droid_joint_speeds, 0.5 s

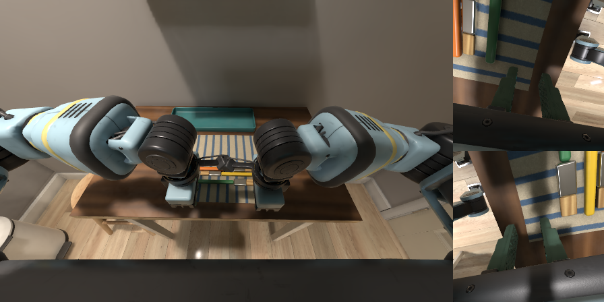R joints 110 29 -82 129 82 -99 10, 361 -84 34, 0 -1 -100, 100 -2 0, 30. L joints 119 31 -90 129 86 -91 7, 367 88 37, 0 0 -100, -100 1 0, 29. Torso joints 314. Base. Head 0 53. Camera 217 0 426, 60 0 -80, 0 -100 0

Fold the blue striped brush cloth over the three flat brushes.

[-0.05, 0.01, -0.11, -0.03, -0.11, 0.08, -0.03, 0.72, -0.08, 0.00, -0.07, -0.03, -0.12, 0.05, -0.02, 0.73, 0.001, 0.000, 0.000, 0.000, 0.00, 0.00]
